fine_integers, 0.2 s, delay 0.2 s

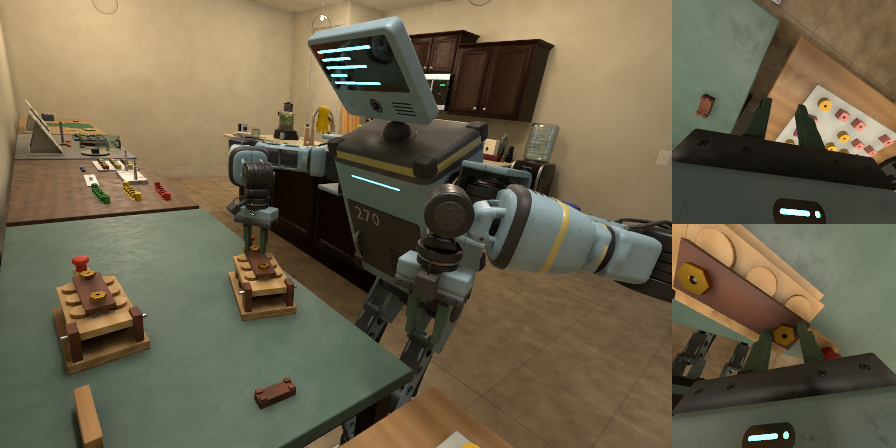R 365 -224 108, 0 0 -100, 52 -85 0, 36. L 361 342 172, 0 0 -100, -27 96 0, 34. Base. Camera 831 620 512, -64 -71 -31, -76 64 10
36507,-22396,10764,-30197,-8547,2,3614,36088,34157,17211,4216,-31099,36,3414,0,0,0

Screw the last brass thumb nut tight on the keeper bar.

36515,-22395,10787,-30234,-8415,2,14,36090,34157,17218,4216,-31100,35,3414,-3,0,0
